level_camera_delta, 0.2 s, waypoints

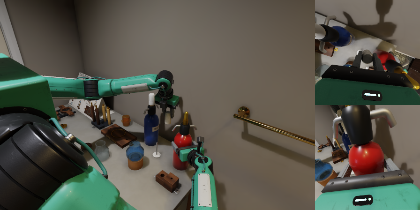R 143 556 702, -27 16 95, 96 0 28, 89. L 70 437 780, 15 96 25, 86 -1 -51, 33. Base. Camera 700, 1 44 90, 100 -3 0

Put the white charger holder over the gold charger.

R500499500500500500483 L510445469500531500488 B500500500
